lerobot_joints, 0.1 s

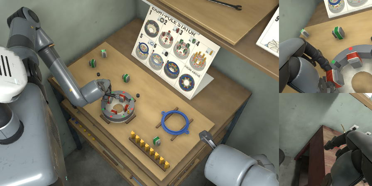R joints 63 84 -34 104 -99 82 -145, 555 -243 494, 0 0 -100, 100 0 0, 71, tips 17 -13 122, 29 105 124, 6 44 75, -13 40 67. L joints 5 87 -67 134 9 -83 147, 330 378 91, 4 0 -100, -35 -94 -2, 9, tips 17 -28 123, 25 -62 125, 6 -45 64, -14 -43 57. Torso joints 861. Base. Camera 240 -393 1200, 17 55 -82, 95 -31 -1
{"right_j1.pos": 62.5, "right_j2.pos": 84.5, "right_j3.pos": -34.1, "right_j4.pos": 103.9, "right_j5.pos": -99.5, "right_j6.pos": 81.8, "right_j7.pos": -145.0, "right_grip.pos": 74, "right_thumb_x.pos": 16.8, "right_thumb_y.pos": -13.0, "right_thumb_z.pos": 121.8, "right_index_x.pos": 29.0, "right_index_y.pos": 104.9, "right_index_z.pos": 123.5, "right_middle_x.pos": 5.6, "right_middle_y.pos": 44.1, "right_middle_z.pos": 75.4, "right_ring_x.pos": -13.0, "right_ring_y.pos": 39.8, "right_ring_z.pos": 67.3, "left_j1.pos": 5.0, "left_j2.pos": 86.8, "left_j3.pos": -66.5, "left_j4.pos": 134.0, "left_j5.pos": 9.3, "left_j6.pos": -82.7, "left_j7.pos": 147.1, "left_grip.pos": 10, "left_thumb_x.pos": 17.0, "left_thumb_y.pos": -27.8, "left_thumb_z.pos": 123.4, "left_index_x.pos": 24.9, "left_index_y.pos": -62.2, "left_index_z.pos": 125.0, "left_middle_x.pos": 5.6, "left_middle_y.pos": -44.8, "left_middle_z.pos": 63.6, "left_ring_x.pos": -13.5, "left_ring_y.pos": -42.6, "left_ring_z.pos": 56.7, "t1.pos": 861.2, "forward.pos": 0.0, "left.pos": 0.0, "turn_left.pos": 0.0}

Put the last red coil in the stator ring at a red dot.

{"right_j1.pos": 62.5, "right_j2.pos": 84.5, "right_j3.pos": -34.1, "right_j4.pos": 103.9, "right_j5.pos": -99.5, "right_j6.pos": 81.7, "right_j7.pos": -145.0, "right_grip.pos": 74, "right_thumb_x.pos": 16.8, "right_thumb_y.pos": -12.7, "right_thumb_z.pos": 121.9, "right_index_x.pos": 29.1, "right_index_y.pos": 104.9, "right_index_z.pos": 123.5, "right_middle_x.pos": 5.6, "right_middle_y.pos": 44.1, "right_middle_z.pos": 75.3, "right_ring_x.pos": -13.1, "right_ring_y.pos": 39.7, "right_ring_z.pos": 67.6, "left_j1.pos": 5.0, "left_j2.pos": 86.5, "left_j3.pos": -66.7, "left_j4.pos": 133.7, "left_j5.pos": 9.1, "left_j6.pos": -82.6, "left_j7.pos": 147.1, "left_grip.pos": 0, "left_thumb_x.pos": 21.2, "left_thumb_y.pos": -46.1, "left_thumb_z.pos": 118.3, "left_index_x.pos": 23.9, "left_index_y.pos": -43.2, "left_index_z.pos": 117.9, "left_middle_x.pos": 5.6, "left_middle_y.pos": -44.8, "left_middle_z.pos": 63.6, "left_ring_x.pos": -13.4, "left_ring_y.pos": -42.6, "left_ring_z.pos": 56.6, "t1.pos": 861.2, "forward.pos": 0.0, "left.pos": 0.0, "turn_left.pos": 0.0}
